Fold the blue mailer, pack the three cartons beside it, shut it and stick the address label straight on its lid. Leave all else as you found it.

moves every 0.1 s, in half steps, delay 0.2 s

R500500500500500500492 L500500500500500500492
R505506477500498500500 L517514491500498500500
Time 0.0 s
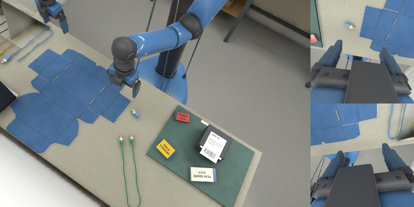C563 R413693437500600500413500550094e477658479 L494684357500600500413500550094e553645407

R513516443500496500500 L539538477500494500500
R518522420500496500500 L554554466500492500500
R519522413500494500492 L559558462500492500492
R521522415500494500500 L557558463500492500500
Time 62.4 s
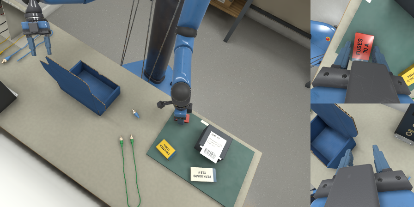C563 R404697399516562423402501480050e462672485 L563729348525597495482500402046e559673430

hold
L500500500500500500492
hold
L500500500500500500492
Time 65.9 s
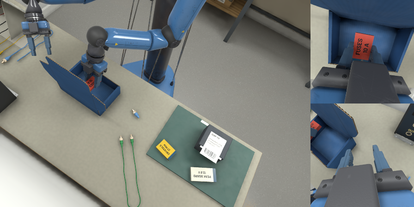C563 R404697399516562423402501480050e462672485 L452707378483595474417501556041e533669417

L479500512
hold
hold
hold
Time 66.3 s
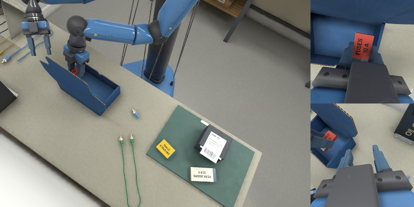C563 R404697399516562423402501480050e462672485 L439708386483595474417500556041e526667418

hold
L497542501505500496500
L499580502509500494500
L500584500
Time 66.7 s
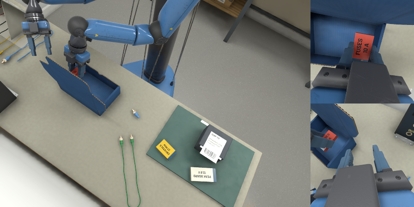C563 R405697399516562423402501480050e462672485 L439709385483595475417500556041e526667417

L500570500503500499500
L502554501
L502536501500500500510
L502518501500500500507
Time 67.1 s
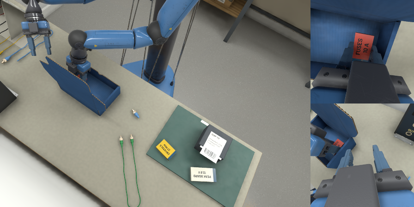C563 R404697399516562423402501480050e462672485 L439727385486597479417500555041e525667417

hold
L500500500
hold
hold
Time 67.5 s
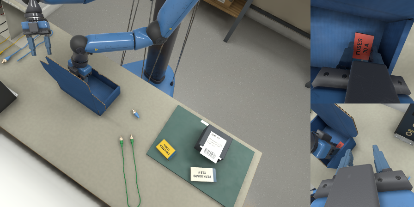C563 R404697399516562423402501480050e462672485 L439730386486597479417500555045e525667417

hold
hold
L500486500
L500468500
L500446500
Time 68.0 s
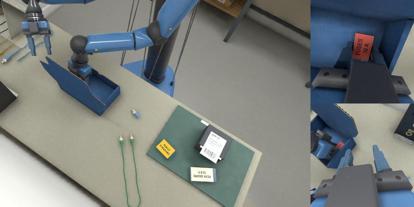C563 R404697399516562423402501480050e462672485 L440730386486597479417500555048e525667417

L504426498497500501500
L520408489491500506500
L543404476487500508500
L579436455
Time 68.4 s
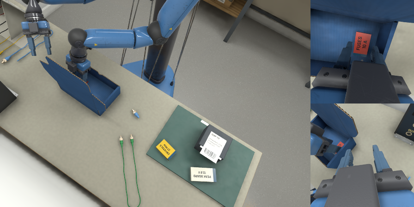C563 R404697399516562423402501480050e462672485 L440716385484596477417500556048e528668417

L609476437
L622496428
L623500427
L622500428501500498500
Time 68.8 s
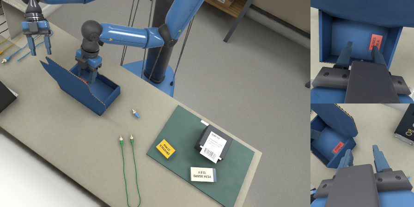C563 R404697399516562423402501480050e462672485 L459704374481594473417500556048e544672419

L622498431502498497500
L622498428
L617500425499492497505
L605502422501466498500
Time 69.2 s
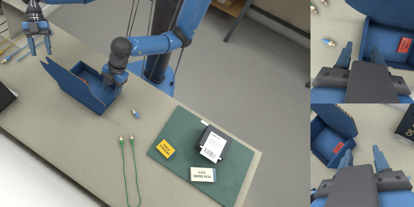C563 R404697399516562423402501480050e462672485 L486704359482595474417499555048e556673423

L591502420503442499510
L584504420502432497500
L580504419502428497504
L580504419503428499500
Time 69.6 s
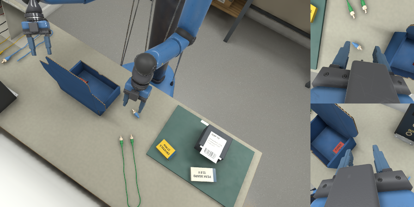C563 R405697399516562423402501480050e462672485 L508704342490595472404498528058e555673420

L582502420503428499505
L583502421503428499500
L582502420501428498505
L580504422502428497500
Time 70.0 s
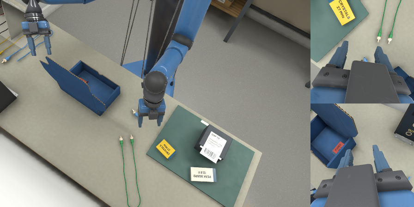C563 R404697399516562423402501480050e462672485 L526705324506596474403499474067e551672408

L574502427503434499500
L547500457500458500500
L516500487
hold
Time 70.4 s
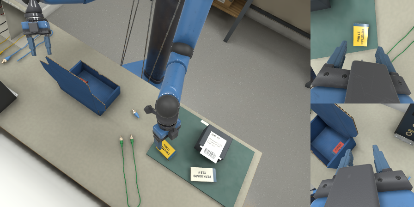C563 R404697399516562423402501480050e462672485 L542705308517597481427500431072e550668394

hold
hold
hold
hold
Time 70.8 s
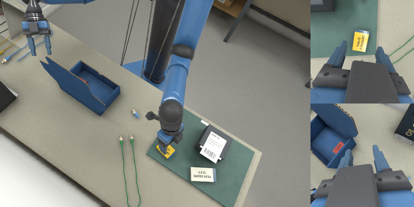C563 R404697399516562423402501480050e462672486 L543705308518597481429500429072e550668394

L499502497
hold
hold
hold
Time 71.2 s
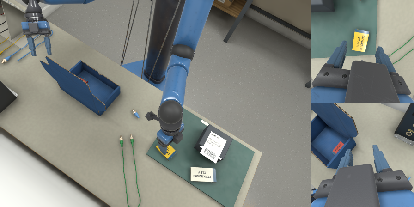C563 R404697399516562423402501480050e462672485 L543705308518597481429500429072e550668394

L501538503
L502580504
L501594503
L499588502
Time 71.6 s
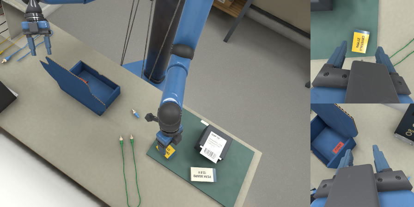C563 R404697399516562423402501480050e462672485 L543714308518597482429500429072e551668396

L501564503
L501536503
L500514500
L500504500
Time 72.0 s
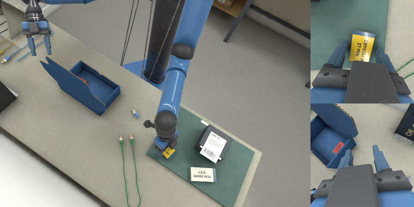C563 R404697399516562423402501480050e462672485 L543729308518597482429500429072e551669397

hold
L500500500500500500492
hold
L500498500
hold
L501500503500500500492
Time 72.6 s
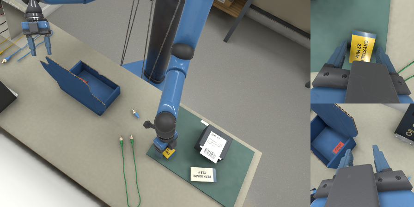C563 R404697399516562423402501480050e462672485 L543729308518597481429500429065e551669397

hold
L500498500500500500492
hold
L500500500500500500492
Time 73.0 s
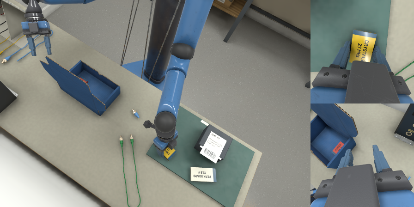C563 R404697399516562423402501480050e462672485 L543729309518597481429500429052e551669397

L500500500
L500500500500500500492
hold
hold
hold
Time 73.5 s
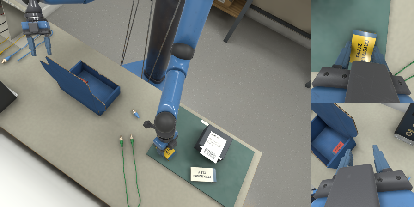C563 R404697399516562423402501480050e462672485 L543729309518597482429500429051e551669397

hold
L500498500
hold
hold
L502498501
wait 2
L500476500
L500446500
L499408502
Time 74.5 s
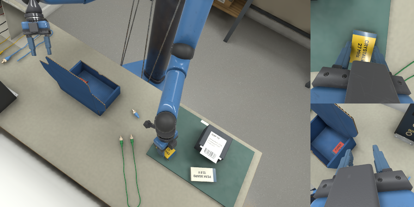C563 R404697399516562423402501480050e462672485 L543727309518597481429500429051e551669397

L494384505500504500500
L477404523500518500500
L460444541501534498500
L444476554499550497500
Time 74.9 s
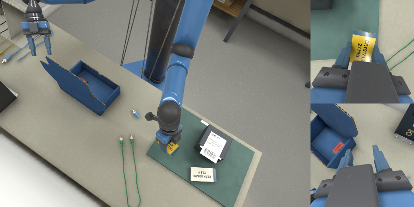C563 R404697399516562423402501480050e462672485 L540706311517596480425499434051e551669398

L431494565498564499500
L427502571499568502500
L425504574499568502500
L422504575497568501500
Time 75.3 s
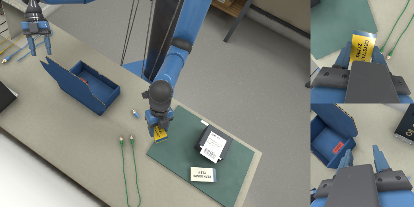C563 R404697399516562423402501480050e462672485 L526703324507596473404500474051e552672410

L422502575497570501500
L422502575499570502500
L421504577499566502500
L416504573499556502500
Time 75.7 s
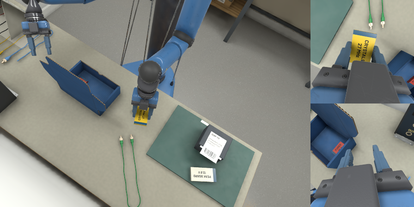C563 R404697399516562423402501480050e462672485 L509703341492595471404500526051e555673421

L409506573499542502500
L396508570500522500500
L384510566
L379510567
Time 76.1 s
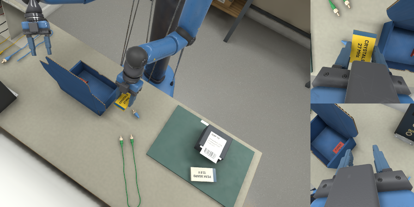C563 R405697399516562423402501480050e462672485 L488705357484595474416501555051e555673422

L379510567
L379510567
L387508563
L431504537
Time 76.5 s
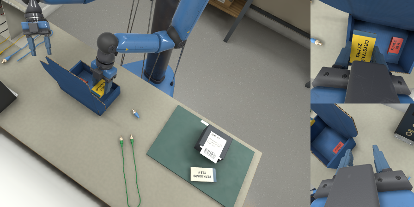C563 R404697399516562423402501480050e462672485 L462707372484595474417501555051e542672418

L477500513
L497500501501500503500
hold
hold
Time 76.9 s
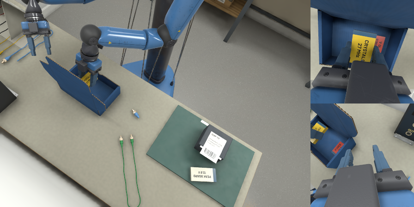C563 R404697399516562423402501480050e462672485 L453708377483595474417500555051e536670417

L500540500505500496500
L500580500509500494500
L500586500
L500570500503500499500
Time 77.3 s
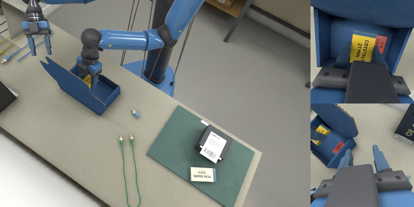C563 R404697399516562423402501480050e462672485 L453717377485596478417500555051e536670417

L502552501
L499534502
L490518508
L481506514500500500510
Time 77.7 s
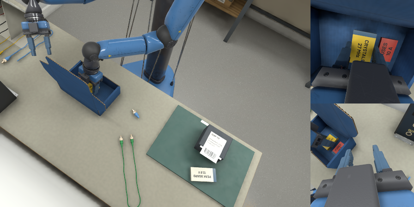C563 R404697399516562423402501480050e462672485 L453729377486597479417500555051e536670417

L485502511500500500507
hold
L500498500
hold
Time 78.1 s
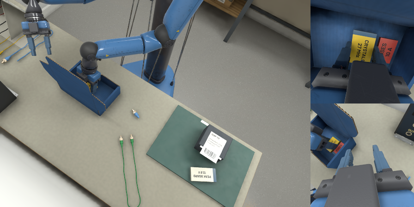C563 R404697399516562423402501480050e462672485 L450731379486597479417500555051e534670417

hold
hold
hold
L500486500
L500470500
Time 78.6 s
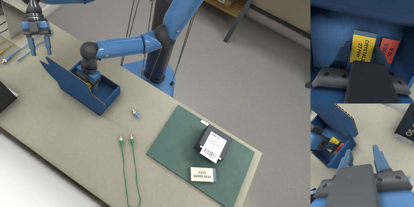C563 R404697399516562423402501480050e462672485 L450730378486597479417500555058e534670417

L500446500
L504426498497500501500
L520406489492500504500
L543402476487500508500
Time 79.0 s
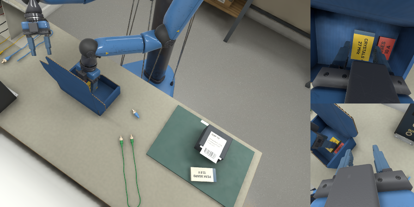C563 R404697399516562423402501480050e462672485 L450721378485597479417500555058e534670417

L579436455
L611476438
L625496431
L626498429502498497500
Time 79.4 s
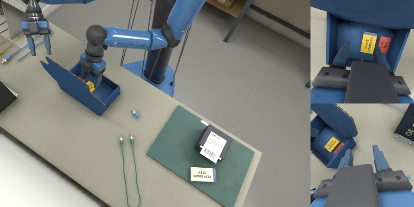C563 R404697399516562423402501480050e462672485 L463705371481594473417499556058e546672419

L625498428
L621498430501496498500
L608500431501478498500
L593500428501458498504
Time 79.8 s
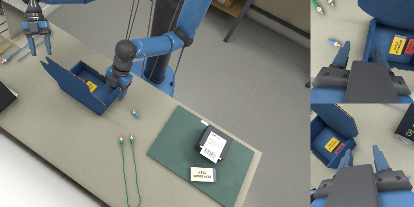C563 R405697399516562423402501480050e462672485 L490704356482595474416499555058e557673424

L590502421501442498500
L594504416501432498506
L595504415501428498500
L595502415501426498508
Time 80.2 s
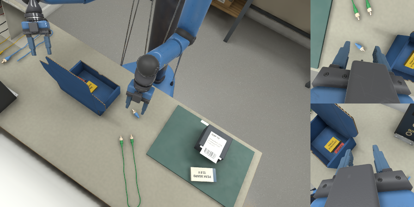C563 R404697399516562423402501480050e462672485 L511704340491595471403498524058e555673420

L595502418501428498500
L595502418501428498500
L595502418501428498500
L594502419500428500505
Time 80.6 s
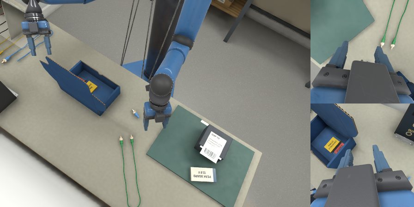C563 R404697399516562423402501480050e462672485 L532704321507596473405498470067e552671408

L594502419500428500500
L594500419503428499500
L591500420502428501500
L591500420500428500504
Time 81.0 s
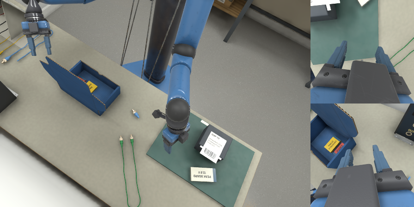C563 R404697399516562423402501480050e462672485 L553705304520596482434499424072e553666389

L592500422501430498500
L585500430500434500500
L553500454500458500500
L520498485500484500500
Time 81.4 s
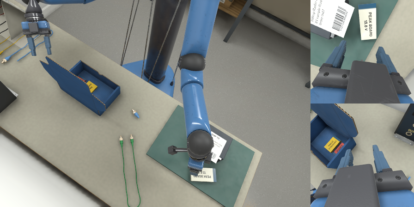C563 R404697399516562423402501480050e462672485 L573705287526597496482500402076e559652366

hold
L501498503498500499500
L500504500
L500538500
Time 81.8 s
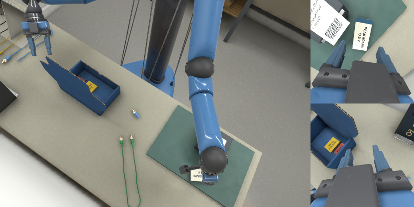C563 R405697399516562423402501480050e462672485 L577705283526597499495500400076e560650363

L502574501500498500500
L502592501
L501588498
L500564500
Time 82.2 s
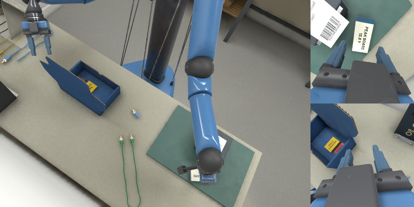C563 R404697399516562423402501480050e462672485 L577716283526597500496501400076e560648362

L499538502
L500516500
hold
hold
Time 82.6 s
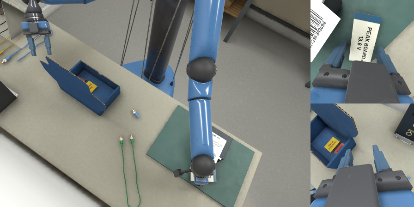C563 R404697399516562423402501480050e462672485 L577729283526597500496501400076e560645359

L500500500500498500492
hold
hold
hold
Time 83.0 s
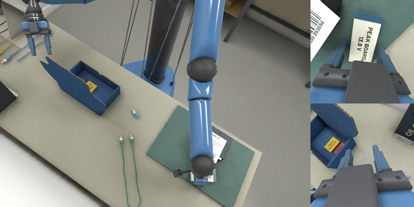C563 R404697399516562423402501480050e462672485 L577729283526597499497500400076e560645359

hold
L500498500500500500492
hold
L500500500500500500492
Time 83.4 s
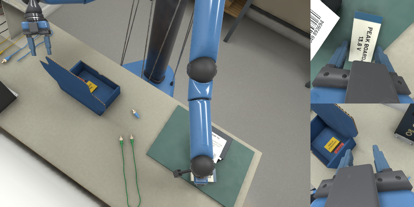C563 R404697399516562423402501480050e462672485 L577729283526597499497500400060e560645359

hold
L500500500500500500492
hold
L500500500500502500492
hold
L502500501500500500500
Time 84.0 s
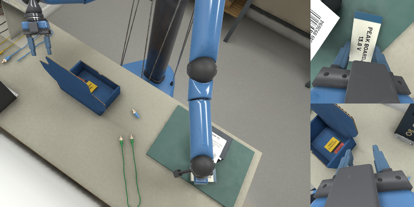C563 R404697399516562423402501480050e462672485 L577729283526597499497500400055e560645359

hold
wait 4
L501500503
hold
hold
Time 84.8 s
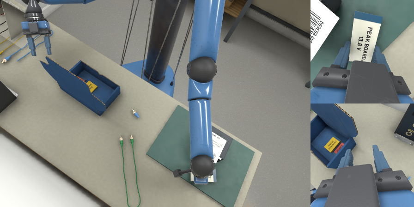C563 R404697399516562423402501480050e462672485 L577729283526597499496500400055e560645359

L498476499
L496446495
L491408489
L480384486500502500500
